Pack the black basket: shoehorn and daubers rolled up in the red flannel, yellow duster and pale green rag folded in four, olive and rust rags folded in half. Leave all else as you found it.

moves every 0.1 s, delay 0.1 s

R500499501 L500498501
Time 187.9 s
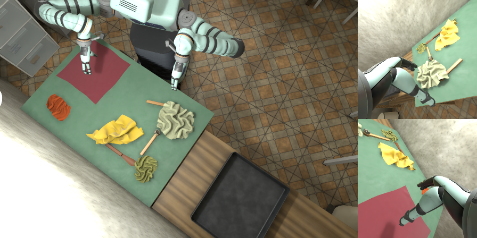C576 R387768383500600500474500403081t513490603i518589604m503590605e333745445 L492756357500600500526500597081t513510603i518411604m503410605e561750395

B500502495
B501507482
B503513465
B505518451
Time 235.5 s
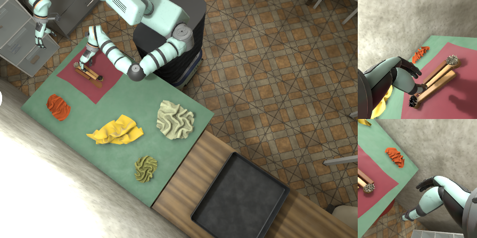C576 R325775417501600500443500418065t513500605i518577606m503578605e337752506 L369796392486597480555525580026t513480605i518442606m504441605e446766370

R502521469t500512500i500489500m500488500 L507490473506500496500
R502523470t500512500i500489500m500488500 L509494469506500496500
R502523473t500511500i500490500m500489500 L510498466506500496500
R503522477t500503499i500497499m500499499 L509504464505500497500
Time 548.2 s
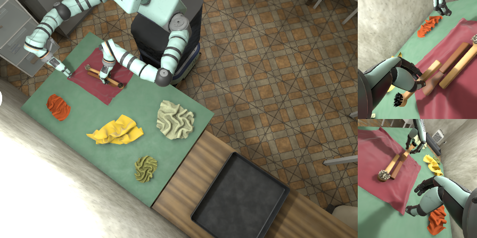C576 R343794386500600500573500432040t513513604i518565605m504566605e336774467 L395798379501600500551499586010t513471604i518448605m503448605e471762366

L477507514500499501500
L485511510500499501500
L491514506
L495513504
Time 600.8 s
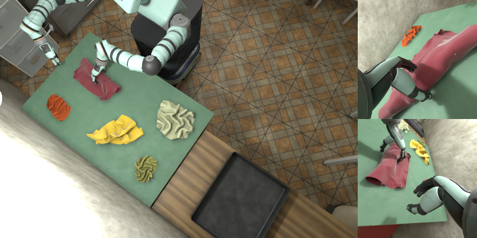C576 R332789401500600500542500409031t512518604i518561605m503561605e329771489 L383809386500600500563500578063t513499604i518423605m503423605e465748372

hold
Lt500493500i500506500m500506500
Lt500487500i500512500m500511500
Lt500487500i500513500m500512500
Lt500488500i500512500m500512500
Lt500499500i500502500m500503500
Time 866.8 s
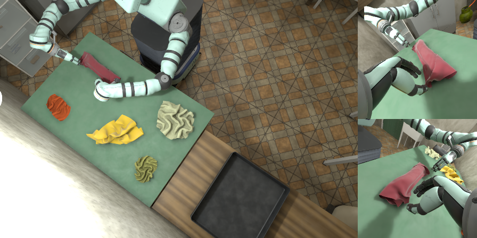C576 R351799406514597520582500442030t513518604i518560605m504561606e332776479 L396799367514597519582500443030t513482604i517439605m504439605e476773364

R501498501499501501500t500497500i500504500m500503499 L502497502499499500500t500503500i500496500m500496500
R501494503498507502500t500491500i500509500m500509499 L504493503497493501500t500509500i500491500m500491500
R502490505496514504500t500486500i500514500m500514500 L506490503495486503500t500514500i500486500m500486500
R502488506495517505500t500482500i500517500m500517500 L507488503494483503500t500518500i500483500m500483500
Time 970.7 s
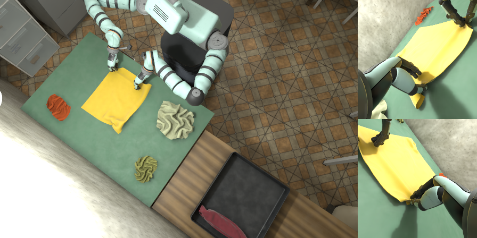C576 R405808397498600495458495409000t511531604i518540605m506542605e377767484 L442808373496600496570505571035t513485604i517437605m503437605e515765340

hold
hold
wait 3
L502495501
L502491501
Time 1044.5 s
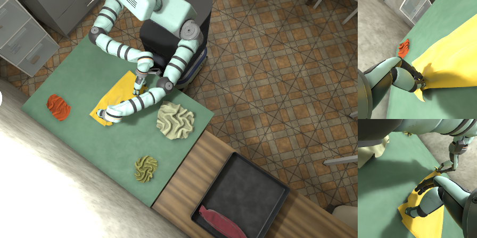C576 R443806364500600502443502418046t512509604i518569605m504568605e393764422 L398804324498600493595500469000t513472604i518460605m503460605e478778360

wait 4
Le499491500
L500498503e502485498
Le502483498
Le501485499
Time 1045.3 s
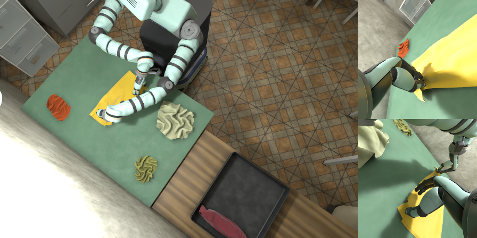C576 R443806364500600502443502418046t512509604i518569605m504568605e393764422 L398804325498600493595500469000t513472604i518460605m503460605e480773358

R500498501 Le499485500
Le498485501
Le497486502
Le495488503
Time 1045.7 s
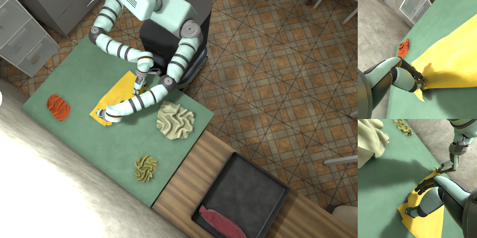C576 R443806364500600502443502418046t512509604i518569605m504568605e393764422 L398804324498600493595500469000t513472604i518460605m503460605e482765358

L501498502
hold
hold
hold
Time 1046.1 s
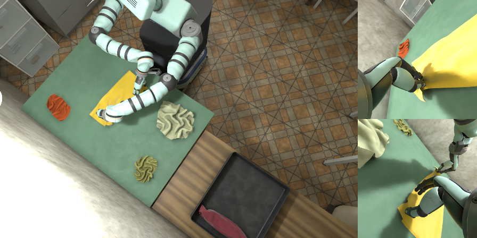C576 R443806364500600502443502418046t512509604i518569605m504568605e393764422 L398804324498600493595500469000t513472604i518460605m503460605e482763358

hold
R500501502499500500500
R500505501498500501500
R500506501498500501500
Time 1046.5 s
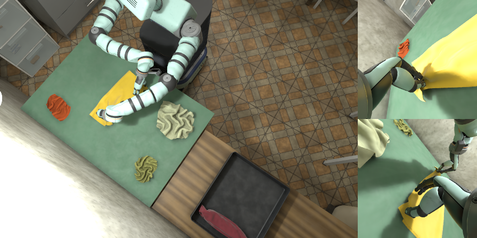C576 R443807364500600500443500418046t512509604i518569605m504568605e393764422 L398804324498600493595500469000t513472604i518460605m503460605e482763358

R501506501498500501500
R501505501498500501500
R501504501498500501500
R500502501
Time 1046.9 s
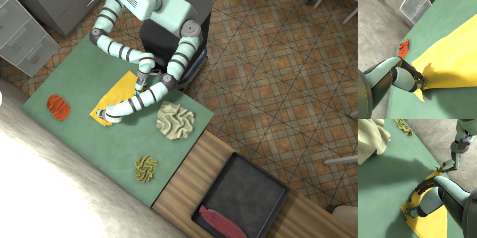C576 R444810364498600498443497418047t512509604i518569605m504568605e393766422 L398804324498600493595500469000t513472604i518460605m503460605e482763358

hold
Rt501501501
hold
Rt502501501
hold
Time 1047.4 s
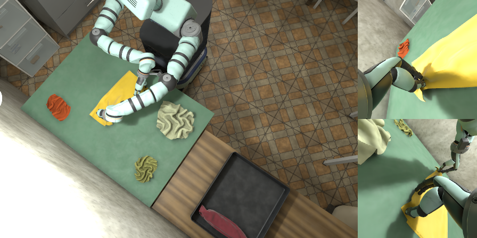C576 R444810364499600498443498418046t512510605i518569605m504568605e393766422 L398804325498600493595500469000t513472604i518460605m503460605e482763358

Ri500499500
R499502501t501505500i500495500m500495500 Li496523486
R499502500
R498502499i500495500
R497502498t501501500i500495500m500496500
R497502498t501500500i500495500m500496500
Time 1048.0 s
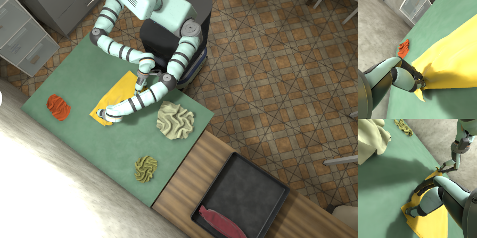C576 R443810363499600498443498418042t512509605i518564605m504564605e393767422 L398804325498600493595500469000t513472604i518460605m503460605e482763358

R497502498i500495500m500496500
R497502498t501501500i500495500m500496500
R497501498t501502500i500495500m500496500
Rt501502500i500495500m500496500
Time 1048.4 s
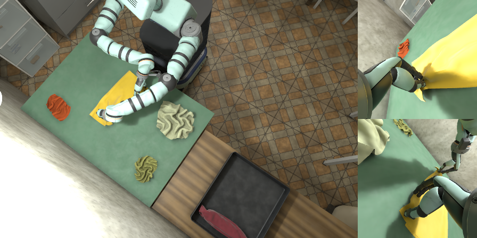C576 R443810362499600498443498418041t512504604i518557605m504559605e393767422 L398804325498600493595500469000t513472604i518460605m503460605e482763358

R498501499i500495500m500496500
R498501498i500495500m500496500
R497501498i500495500m500496500
R497501499i500495500m500496500
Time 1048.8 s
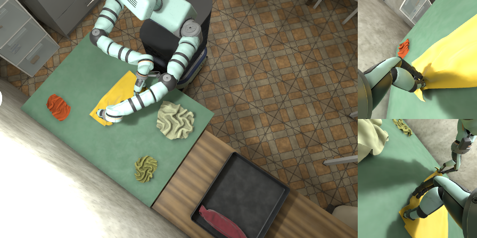C576 R442810361499600498443498418037t512503604i518552605m504554605e393767422 L398804325498600493595500469000t513472604i518460605m503460605e482763358

R497501499i500495500m500496500
R498501499i500494500m500496500
Ri500494500m500496500
Ri500494499m500496500
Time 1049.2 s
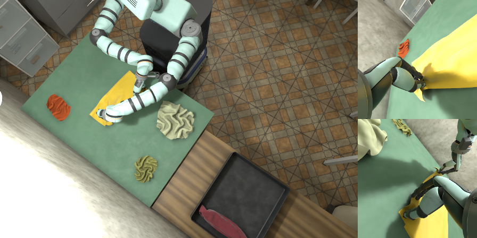C576 R441810360498600498443497418032t512503604i518546606m504549605e393767422 L398804324498600493595500469000t513472604i518460605m503460605e482763358

Ri500493498m499495500
Ri500494498m499495500
Rm500495500
Rm500495500 Lm502513493
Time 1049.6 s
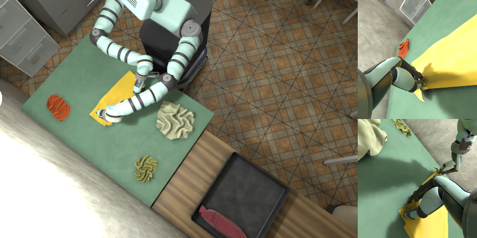C576 R441810360498600498443497418025t512504604i518539604m503544605e393767422 L398804324498600493595500469000t513472604i518460605m503460605e482763358

Rm500495500
Rt501512500i499499500m500497499
Rt501526497i498490495m501494496 Lt504464481
R500500501t503539491i497482489m501489493
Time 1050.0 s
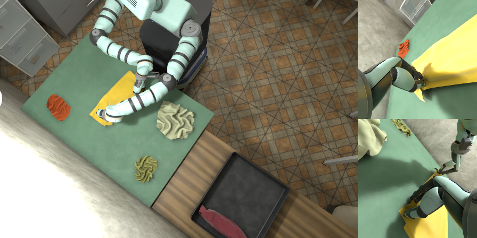C576 R441810360498600498443497418020t512507604i517538604m503540605e393767422 L398804324498600493595500469000t513472604i518460605m503461606e482763358

R499499501t504539488i497481488m501488494
R499496501t503529489i498487491
R500495501
Rt503530487
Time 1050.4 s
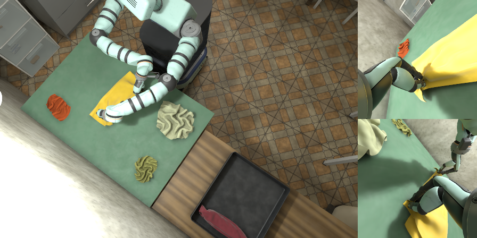C576 R441810360498600498443497418000t513524603i517532601m504533602e393767422 L398804324498600493595500469000t513472604i518460605m503461606e482763358

R500497502
R499496502t503529487
R498494503500499500500
R498492503501498499500
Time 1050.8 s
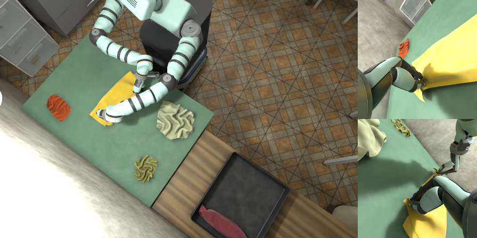C576 R441809360498600498443497418000t513525603i517532601m504533602e392766422 L398804324498600493595500469000t513472604i518460605m503461606e482763358

R498491503i497485490
R498492503501499500500
R498492503501498500500
R498492502501498499500
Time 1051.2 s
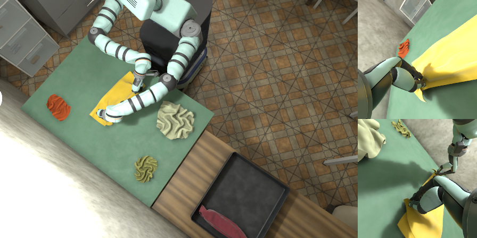C576 R440806361499600499446499416000t513525603i517532602m504533602e391765423 L398804324498600493595500469000t513472604i518460605m503461606e482763358

R498492502501498499500
hold
hold
hold
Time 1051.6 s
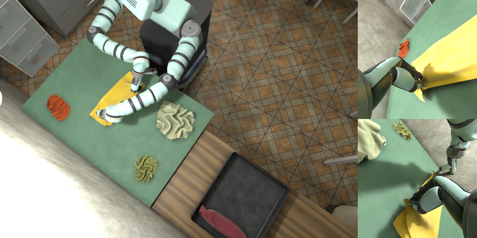C576 R439804361500600500447500415000t513525603i517532602m504533602e390764423 L398804324498600493595500469000t513472604i518460605m503461606e482763358

R497494504 L498495504
R494489507 L496491506499500500500i496523486
R491486508 L494488508
R491484509 L493488509498500501500
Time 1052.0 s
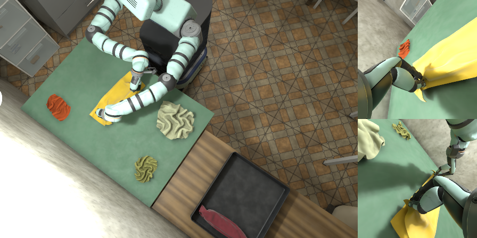C576 R438801363500600500448500415000t513525603i517532602m504533602e387762425 L397802325498600493595500469000t513472604i518460605m503461606e480762359

R490483509 L492487509498499501500
R491483509 L492487508498499500500
R491484509e491496505 L493488508498500500500
R490484509e490497506 L493487509498500501500
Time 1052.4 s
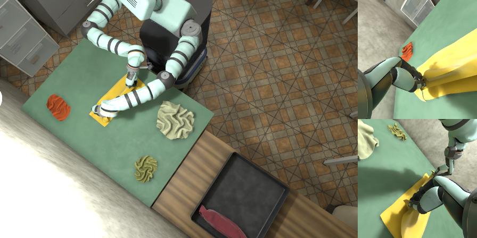C576 R433794366500600500448500415000t513525603i517532602m504533602e383757428 L393797328497599490595500470000t513472604i518460605m503461606e479759360

R490484509e491495506 L492487509
R491483509 L492487509498499501500
R489485510 L492490510
R488487511 L491491510498500500500
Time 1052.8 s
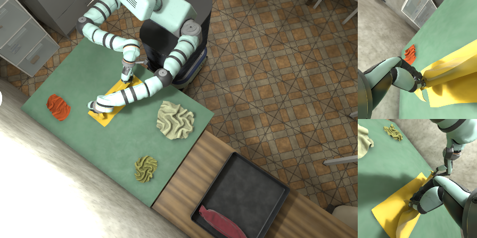C576 R429788370500600500448500415000t513525603i517532601m504533602e378753431 L389792331496599487596500471000t513472604i518460605m503461606e476756362

R487490512 L489493510498500501500
R486493513 L488495511498499501500
R485494513 L489497512498499501500
R486494513 L489497512497499501500
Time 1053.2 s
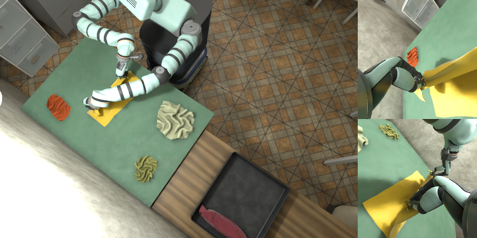C576 R423785375500600500448500415000t513525603i517532601m504533603e372751436 L384790335495599485596500471000t513472604i518460605m503461606e473755364

R486493512 L488496512
R486493512e487505510 L488496512498499501500
R486494513 L488497512497499501500
R486494513 L489497511
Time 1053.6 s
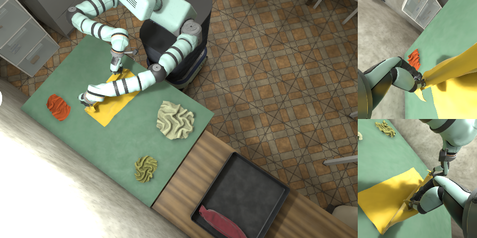C576 R416782380500600500448500415000t513525603i517532601m504533603e366751442 L378789340495598481596500473000t513472604i518460605m503461606e469754367

R486494512 L489497511498499501500
R488495511 L490498510497499501500
R496498506501500501500 L496500506499500501500
R505502500502500502500 L503501500501501501500
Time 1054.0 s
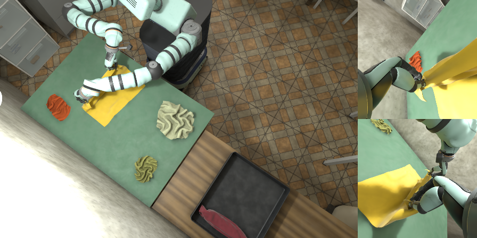C576 R410781384500600500448500415000t513525603i517532602m504533603e363750446 L373788343494597478596500474000t513472604i518460605m503461606e466754370

R512505494502501503500 L509503495501501501500
R516506491 L512503493502501501500
R517506491501500502500 L512503493502501501500
R516506492501500502500t503528487 L512504493502502501500
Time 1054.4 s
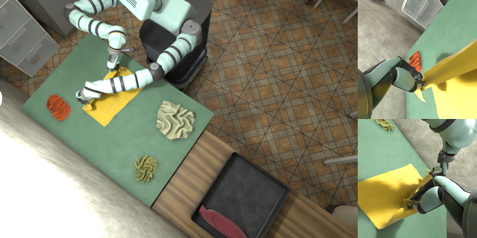C576 R415784381497600502447500415000t514526603i517532602m504534603e368749441 L376790341493598481596502472000t513472604i518460605m503461606e469756366

R516507491501500502500e515507484 L512504494502502500500
R516507491501500502500e515509484 L512504493502501500500
R516508492501500502500e515509485 L512505493502501501500
R515509492501500503500 L511506494502501501500
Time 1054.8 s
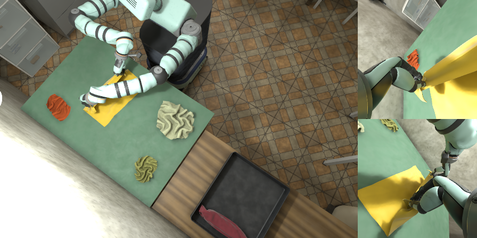C576 R421787377493600505447500415000t514526603i517533602m504534603e375750434 L380793337492598484595503470000t513472604i518460605m503461606e473758363

R514510493501500503500 L511506494503501500500
R514510493501500502500 L510507495503501500500
R514511493501500502500 L510508495
R514512493501500502500 L510509495502500501500
